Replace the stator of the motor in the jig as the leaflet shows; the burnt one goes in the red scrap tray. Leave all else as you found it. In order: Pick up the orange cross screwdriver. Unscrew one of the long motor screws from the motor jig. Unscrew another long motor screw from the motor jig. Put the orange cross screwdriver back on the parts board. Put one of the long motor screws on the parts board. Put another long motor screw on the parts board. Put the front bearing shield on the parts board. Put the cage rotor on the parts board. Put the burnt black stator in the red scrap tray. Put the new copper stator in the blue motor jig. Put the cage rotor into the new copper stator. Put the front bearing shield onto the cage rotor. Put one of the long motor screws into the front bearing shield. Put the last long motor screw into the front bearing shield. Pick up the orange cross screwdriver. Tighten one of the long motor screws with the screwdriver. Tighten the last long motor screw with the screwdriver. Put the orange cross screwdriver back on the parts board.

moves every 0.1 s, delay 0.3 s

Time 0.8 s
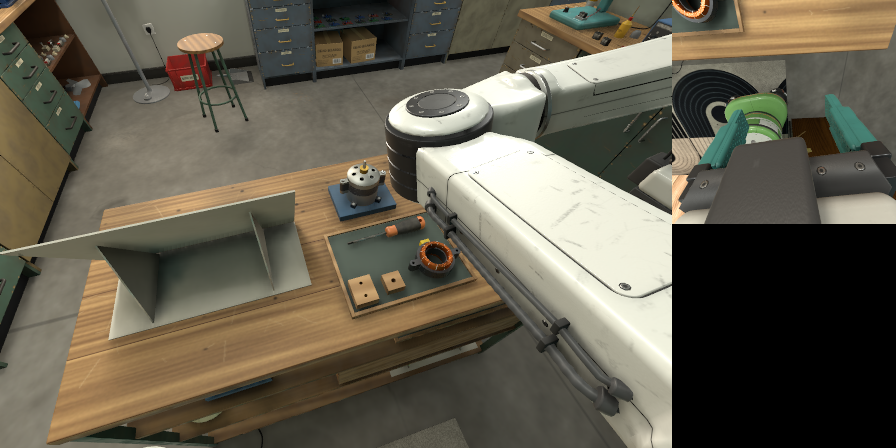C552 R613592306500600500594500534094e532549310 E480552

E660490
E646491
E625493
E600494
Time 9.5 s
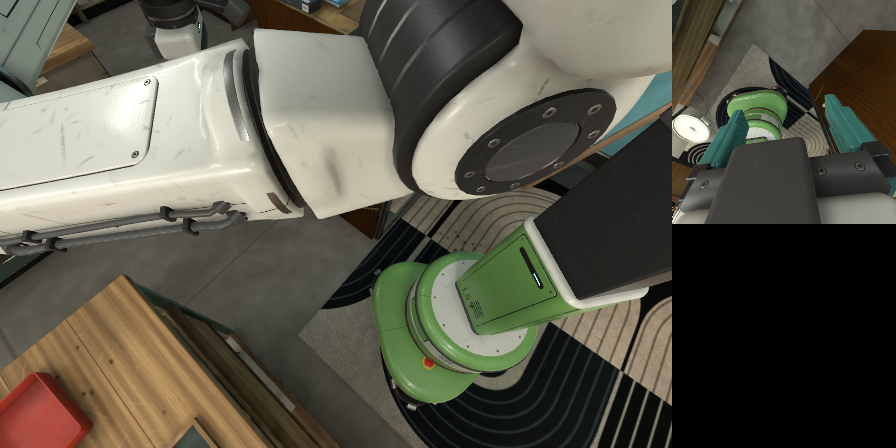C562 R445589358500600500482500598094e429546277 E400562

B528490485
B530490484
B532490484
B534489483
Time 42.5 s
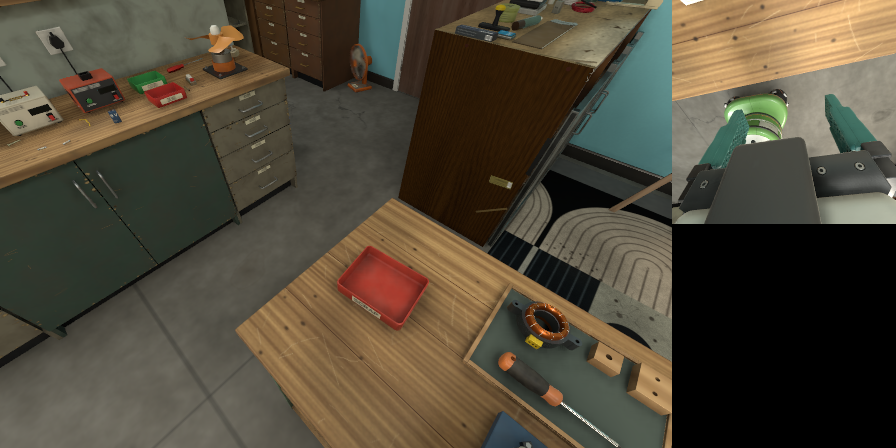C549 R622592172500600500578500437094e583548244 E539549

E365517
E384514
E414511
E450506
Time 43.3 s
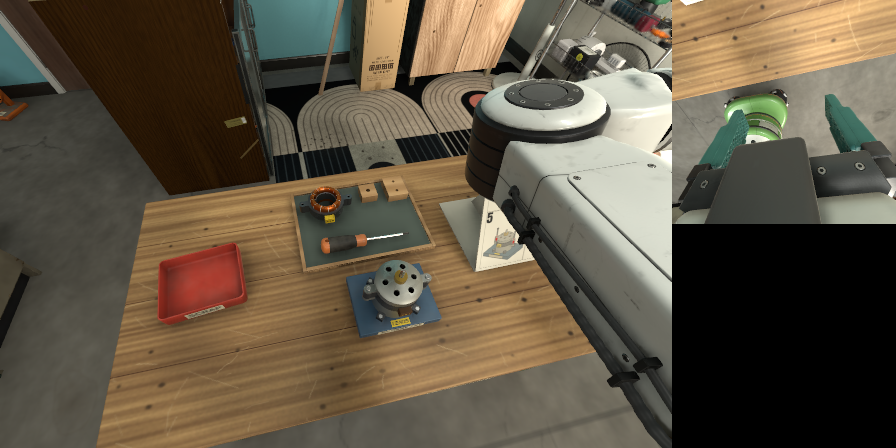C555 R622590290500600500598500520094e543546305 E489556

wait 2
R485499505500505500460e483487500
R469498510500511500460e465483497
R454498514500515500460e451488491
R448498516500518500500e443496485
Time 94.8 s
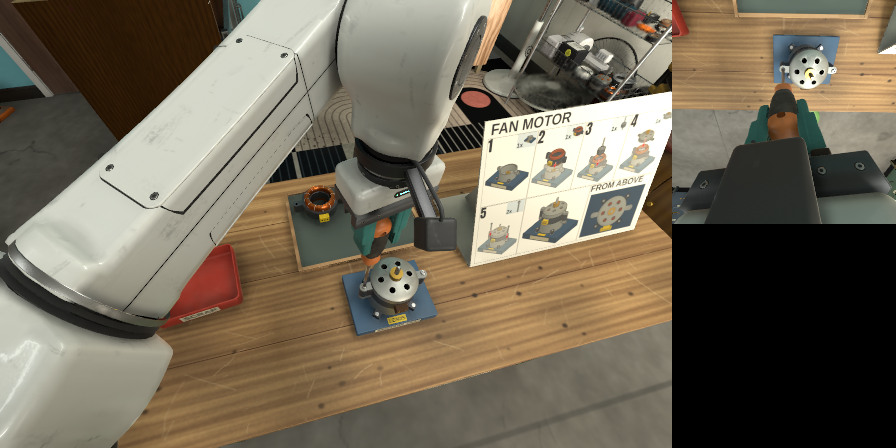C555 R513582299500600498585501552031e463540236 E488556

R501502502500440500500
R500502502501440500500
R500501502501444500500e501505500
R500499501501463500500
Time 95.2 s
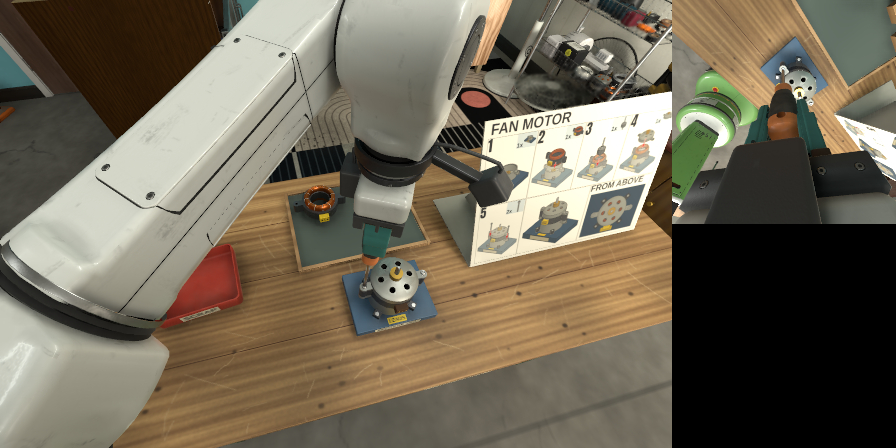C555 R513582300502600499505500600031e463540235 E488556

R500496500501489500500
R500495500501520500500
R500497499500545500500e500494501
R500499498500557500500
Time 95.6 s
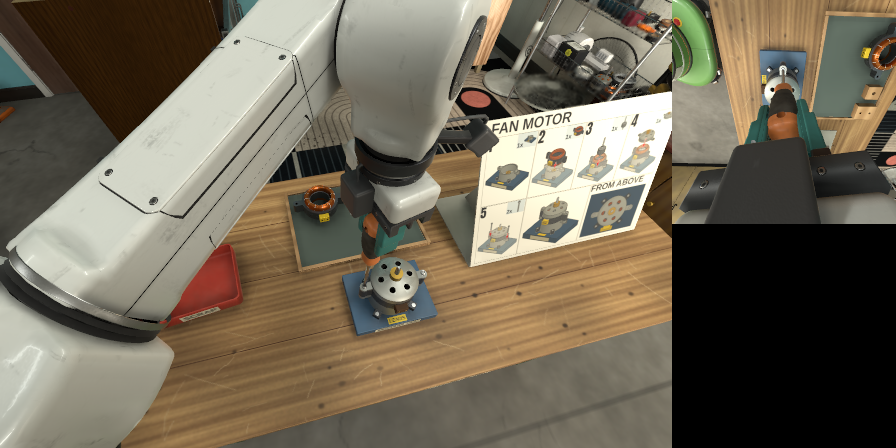C555 R513582300501600501455500589031e463541235 E488556

R500499498500559500500
R500499498500559500500
R500500499500559500500
R499500499500559500500
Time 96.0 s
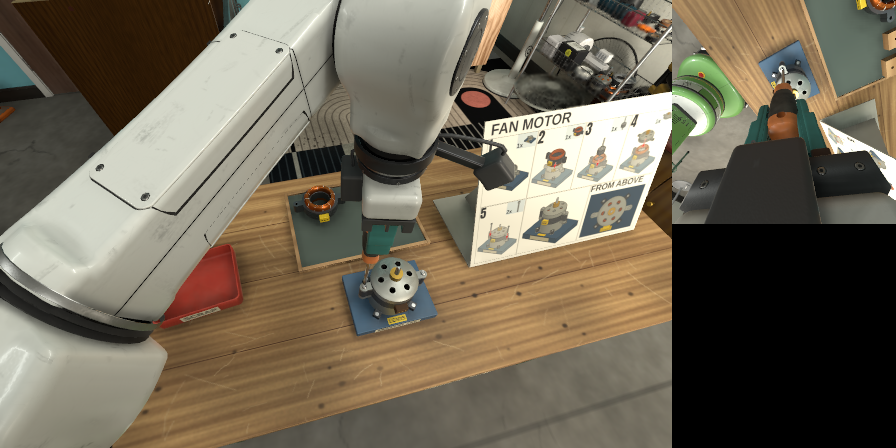C555 R513581300502600500516499599031e463540235 E488556

R499500499500559501500
R499499499500559501500
R499499499500559500500
R498499500500559500500
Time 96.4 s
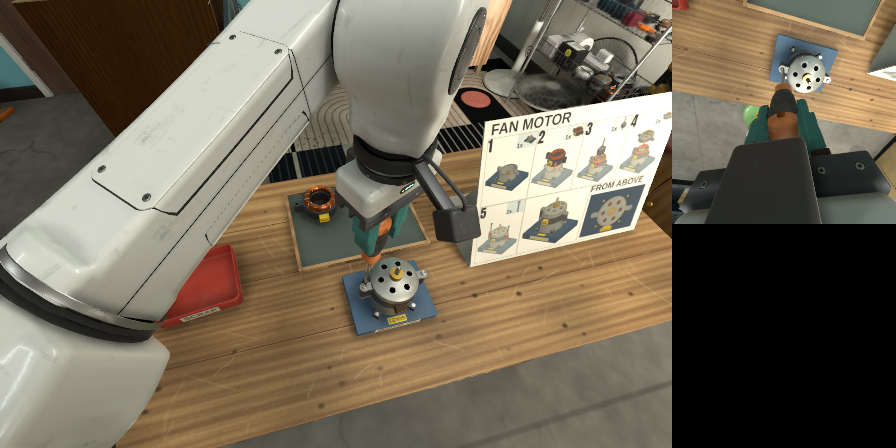C555 R512581299501600499585499553031e463540235 E488556

R498500500500559500500
R499500500500559500500
R499500501500559500500
R499499501501560501500
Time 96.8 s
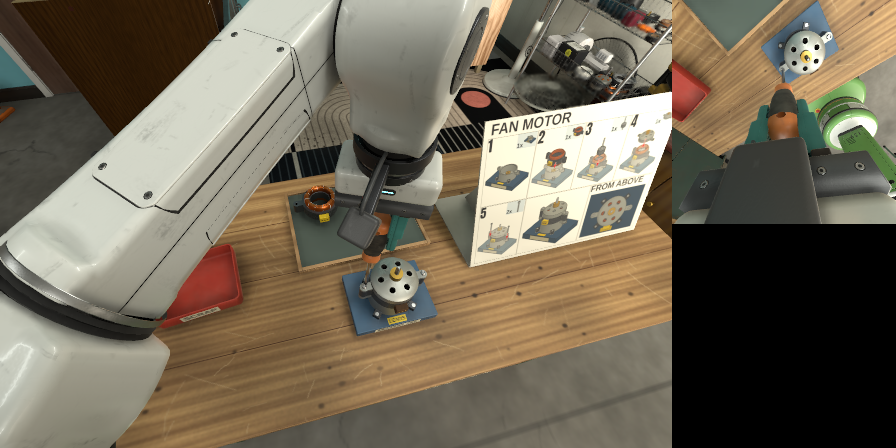C555 R512581299500600499592500461031e463540235 E488556

R499499501501560500500
R499499501500559500500
R500500502500559500500
R501500502500559500500
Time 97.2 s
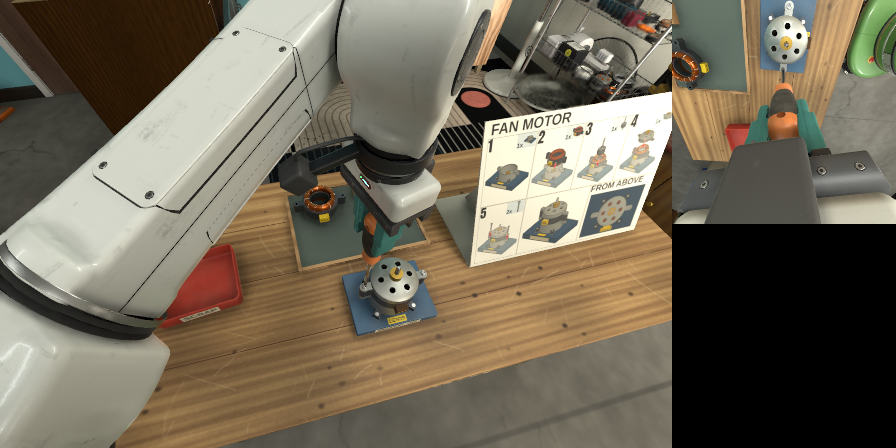C555 R511581299499600500530500405031e463540235 E488556

R501499502500559500500
R501499501501559500500
R501500501501556500500
R501503500500536500500
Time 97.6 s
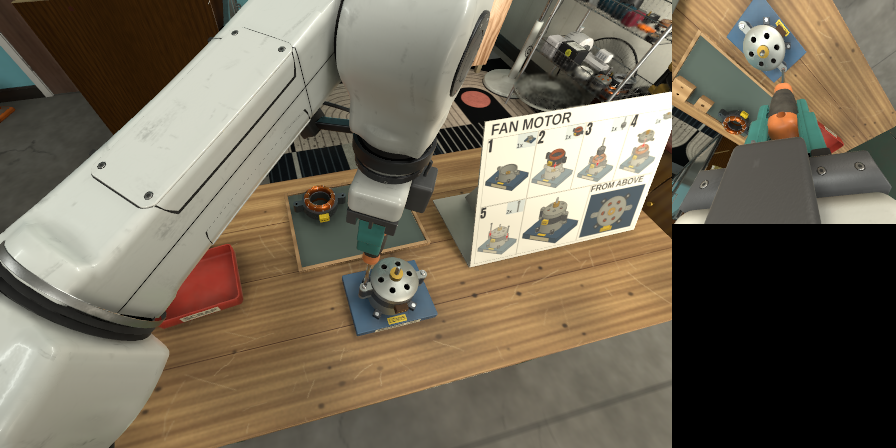C555 R511581300499600500457500410031e463540235 E488556

R500506500e499499498
R500504500500502500500e498496497
R500502500
hold
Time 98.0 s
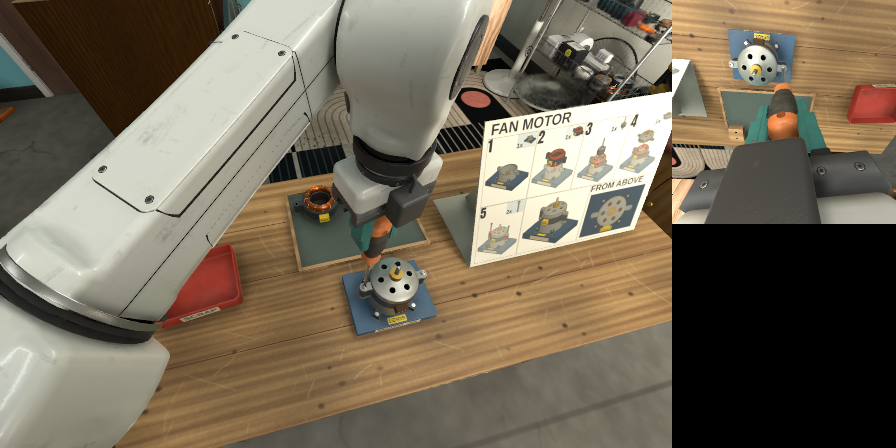C555 R512582300499600501412500453031e463540235 E488556

hold
R500502500500476500500
R499502499500452500500
R499502499500441500500e500505499
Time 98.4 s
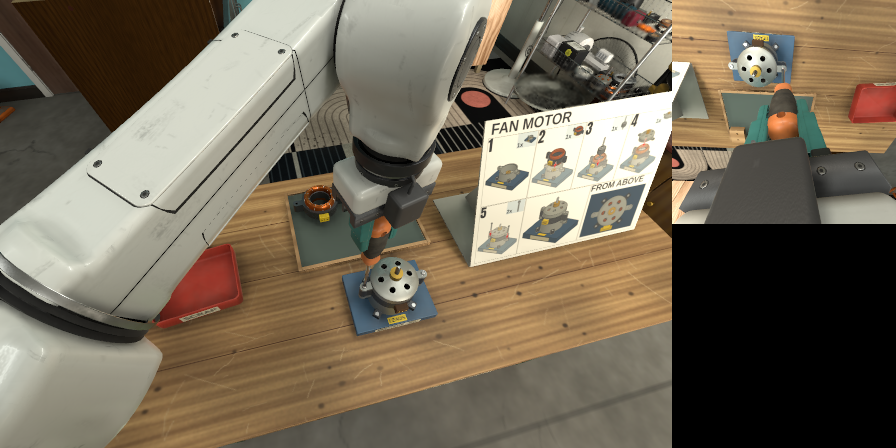C555 R512582300499600501412500453031e463538235 E488556

R499502498500440500500
R500502498500440500500e499500498
R500502498500440500500e500497500
R501502499500439500500
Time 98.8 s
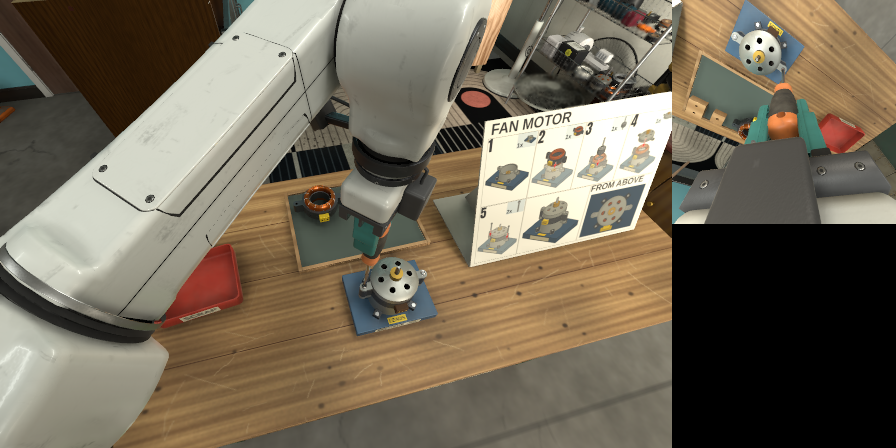C555 R511582300499600501457500410031e463540235 E488556

R501502499500439500500e500504500
R501502499500440500500
R501502499500440500500e499500498
R502502499500439500500e499498498
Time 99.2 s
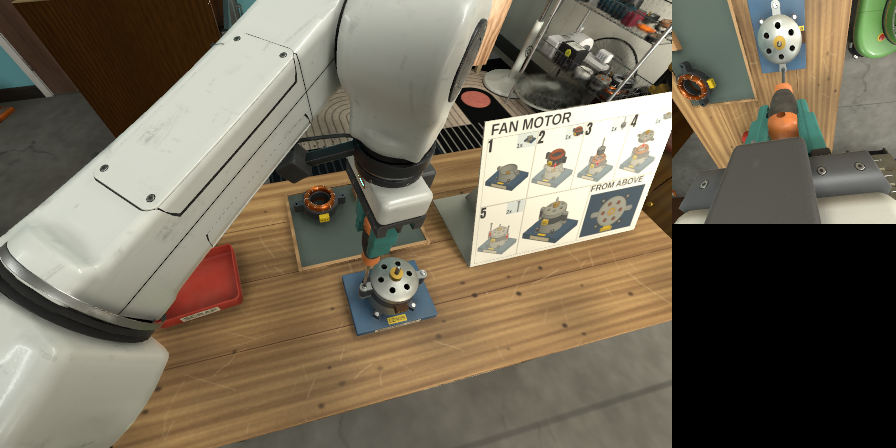C555 R511582299498600499550500413031e463540235 E488556

R502502499501439500500
R502502500500440500500e501505501
R502502501500440499500
R502502501500440499500e499497498
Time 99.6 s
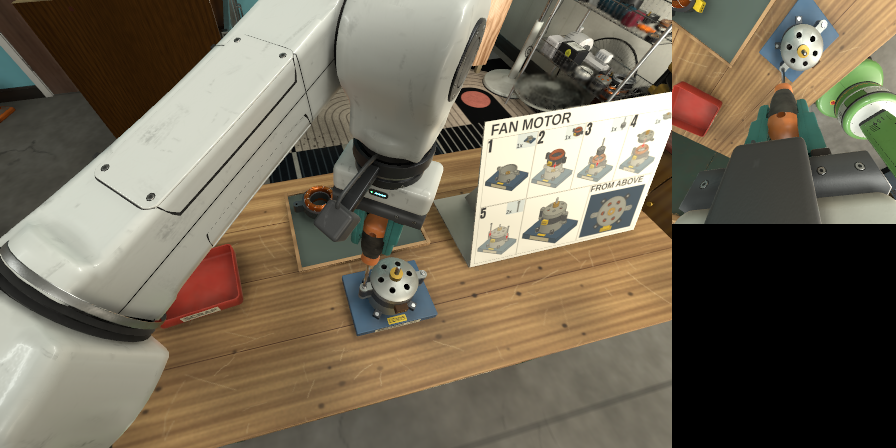C555 R512582299499600498596500471031e463540235 E488556

R502502501501439500500
R502502501501439500500
R501502502500440500500e500504499
R501502502500440499500
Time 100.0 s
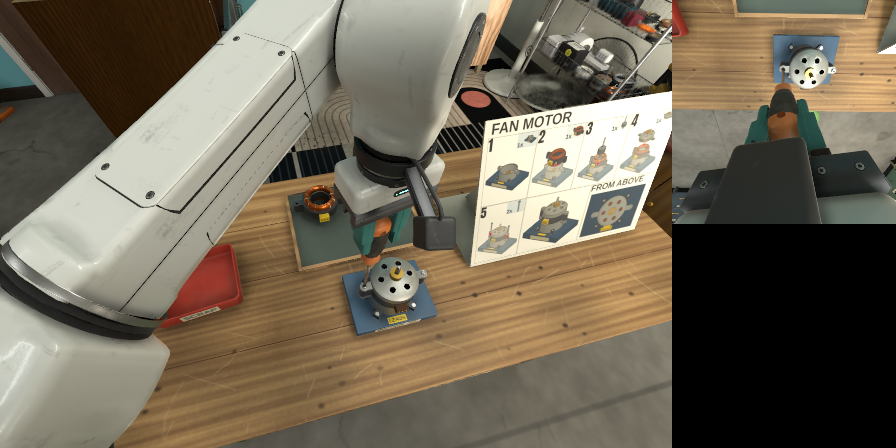C555 R512582299501600499579500562031e463539235 E488556

R500502502501440500500e499498497
R500502502501440500500e499497497
R500502502501443500500
R500499501500463500500
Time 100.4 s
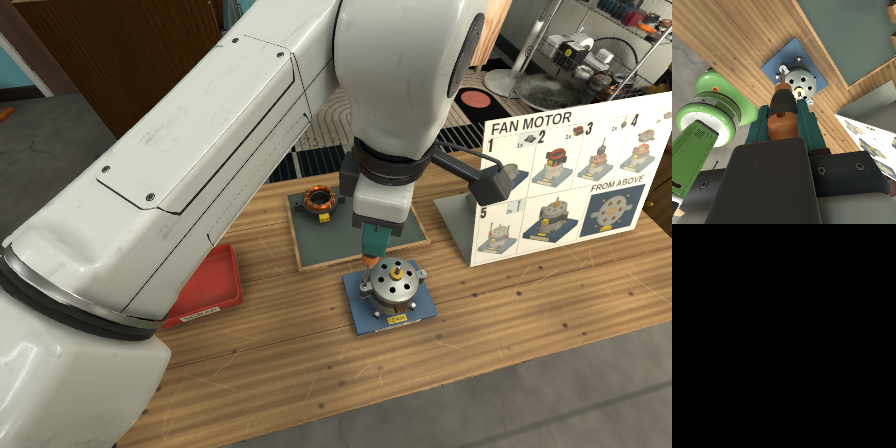C555 R513582300502600499516500599031e463540235 E488556

R500496501501489500500e501505501
R500495500501520500500
R501497499501545500500
R501499498500557500500
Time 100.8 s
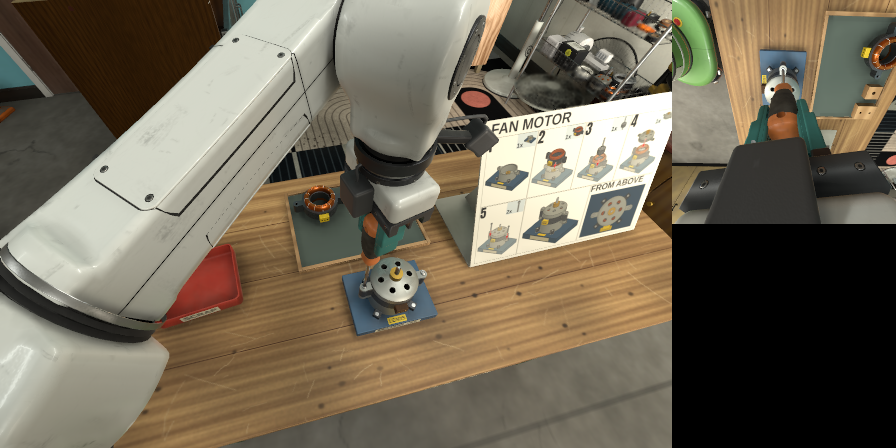C555 R513581300502600501455500590031e463540235 E488556

R500499498500559500500e499495499
R500499498500559501500
R499500498500559501500
R499500498500559500500e501504501
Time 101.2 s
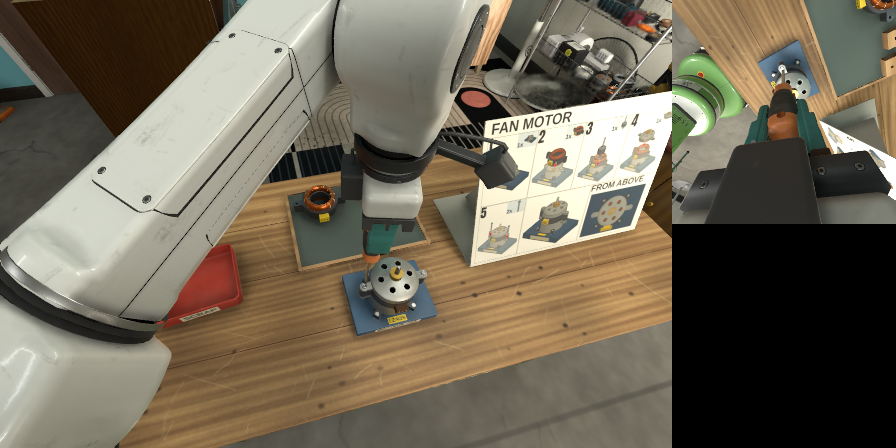C555 R513581300502600500527499596031e463540235 E488556

R498500499499559500500
R498499499500559501500
R499499499500559501500
R499499499500559500500
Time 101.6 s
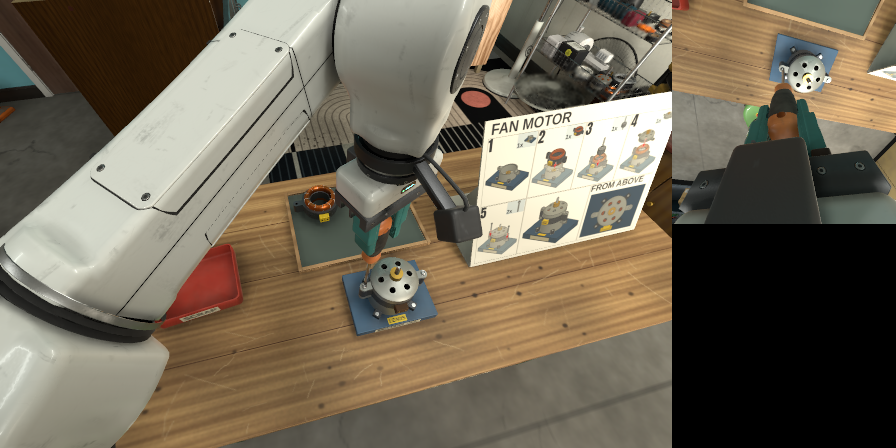C555 R512581299502600499585499553031e463540235 E488556

R498500500500559500500
R498500501500559500500
R499500501500559500500
R499499501500559500500
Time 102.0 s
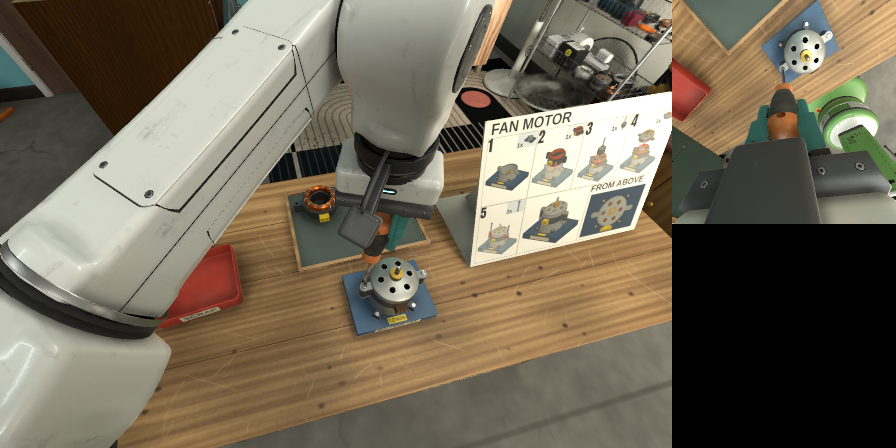C555 R512581299499600499592500461031e463540235 E488556

R499499501500559500500
R500499502501560500500
R500500502501560500500
R500500502500559500500
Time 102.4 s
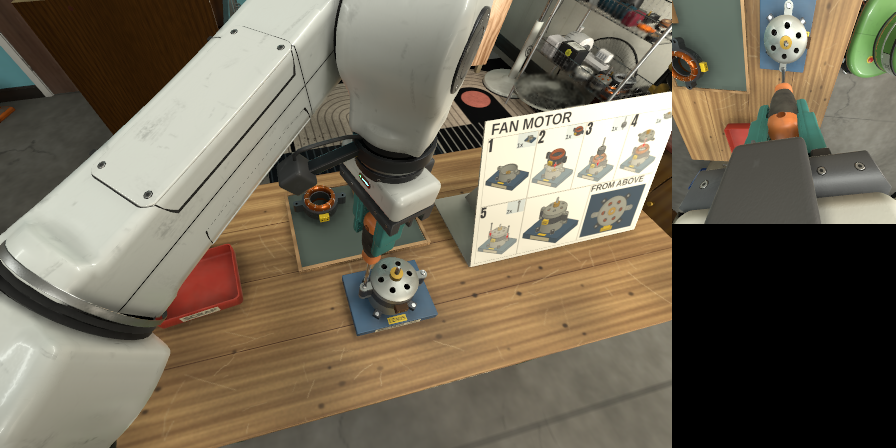C555 R511581299499600499541500409031e463540236 E488556

R501499501500559500500
R501499501500559500500
R501500501501555500500e500497499
R501503501500536500500
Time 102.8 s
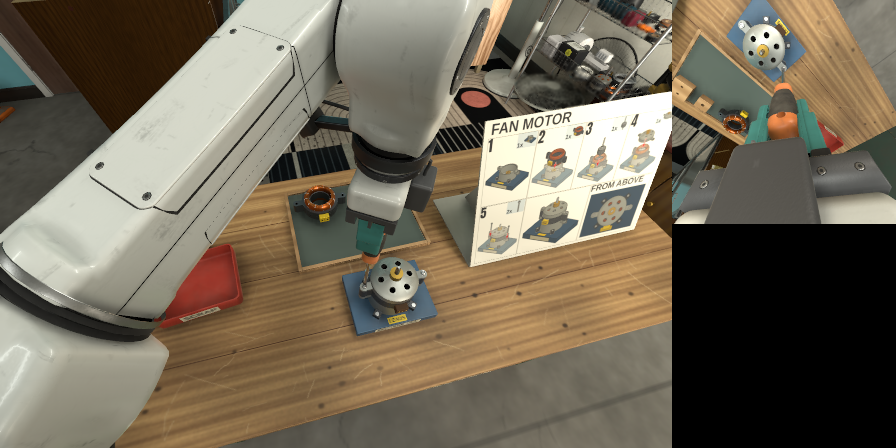C555 R511581300499600501448500415031e463540235 E488556

R501506500500514500500
hold
R500502500
hold
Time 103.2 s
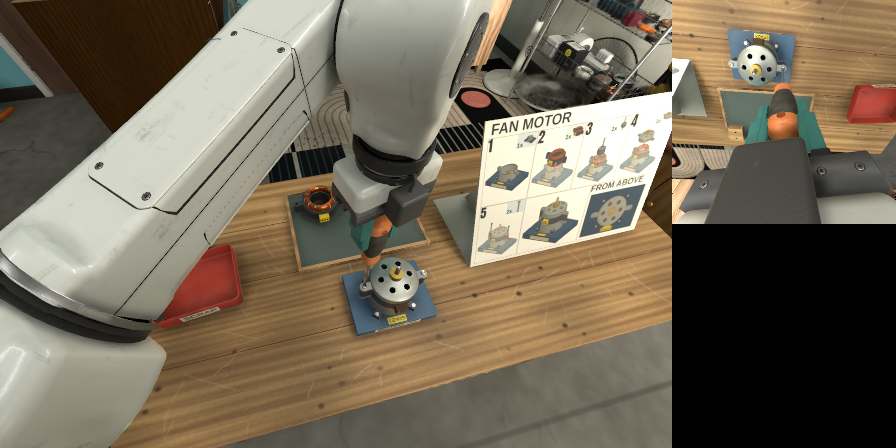C555 R512582300499600501412500453031e463539235 E488556

hold
R499502500500476500500
R499502499500452500500
R499502499500441500500e500499500
R500502498500440500500e499494499
R500502498500440500500
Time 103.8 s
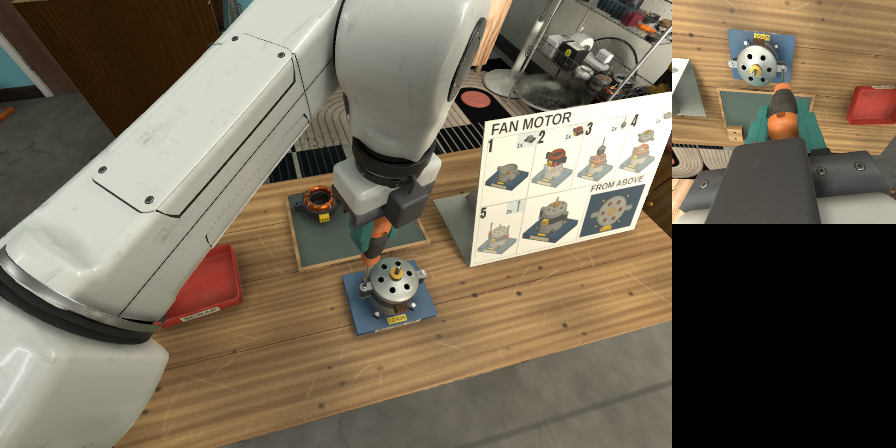C555 R511582300499600501418500443031e463540235 E488556

R500502498500440500500
R500502499500440500500e501505501
R501502499500439500500e499497499
R502502499500439500500e499496499
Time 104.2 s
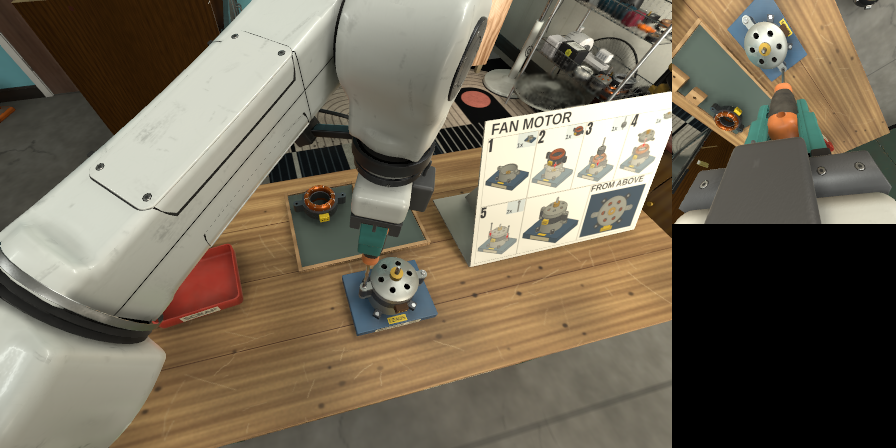C555 R511582300498600500498500400031e463540235 E488556

R502502499500440500500
R502502499500440500500e500505499
R502502500500440500500
R502502500500439500500e498498497
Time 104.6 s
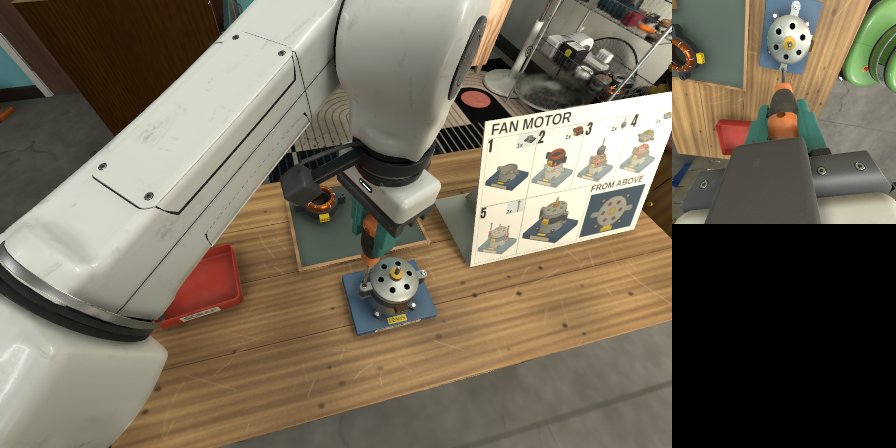C555 R511582299499600499567500426031e463539235 E488556

R502502500500439500500
R502502500501440500500e500502498
R502502501501440500500
R501502502500439500500e500504499
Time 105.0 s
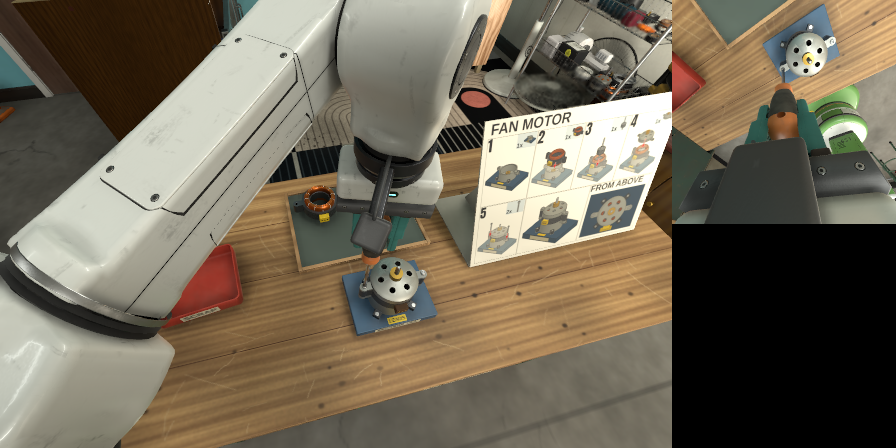C555 R512582299500600498600500502031e463540236 E488556

R501502502500439500500e499496499
R501502502501440500500
R500502502501440500500e500501498
R500502502500440500500
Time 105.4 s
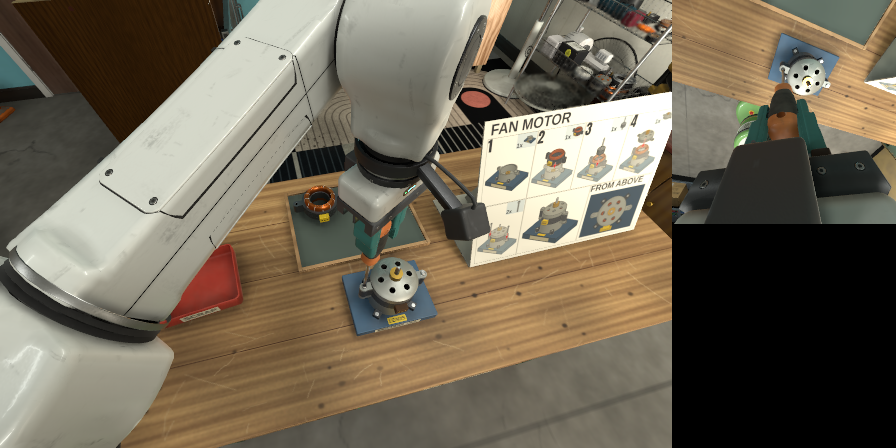C555 R513582299501600499564500577031e463541236 E488556

R500501502500443500500
R500498501501463500500
R500496500501489500500e500496500
R500495499501521500500e499493499
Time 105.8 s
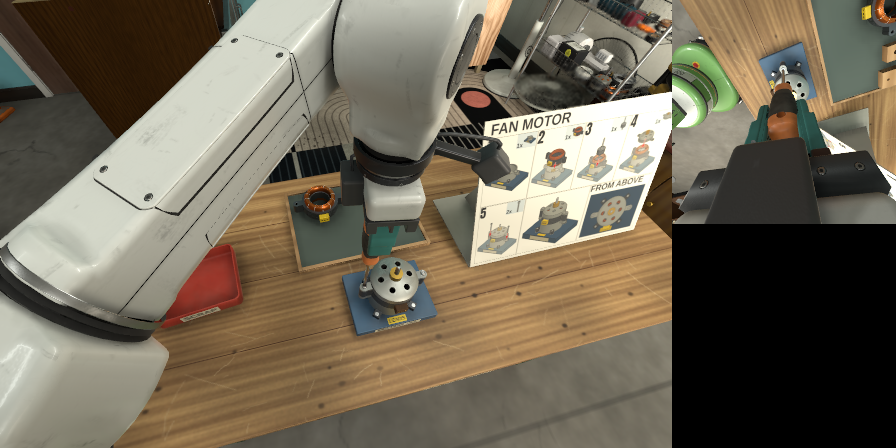C555 R513582300502600500474501597031e463541235 E488556

R500497498500545500500e499496499
R500499498500556500500
R500500498500559500500
R500500498500559500500
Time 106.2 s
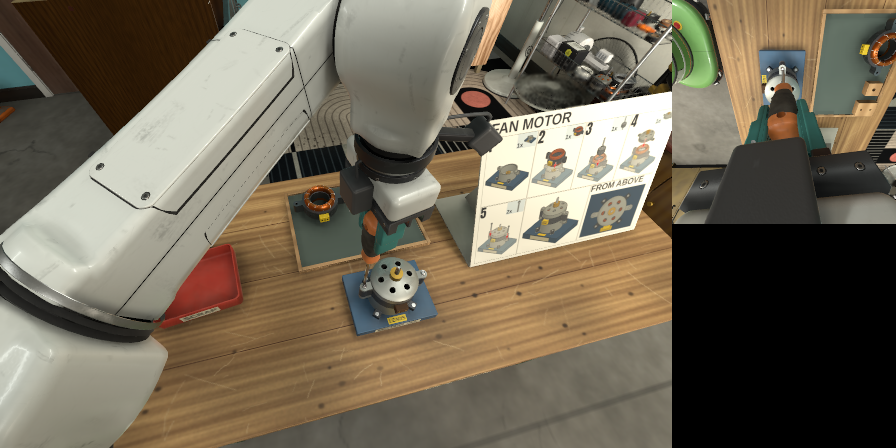C555 R513581300502600501474500597031e463539235 E488556

R500499499500559500500
R499499499500559501500
R499500499500559501500
R499500499500559500500
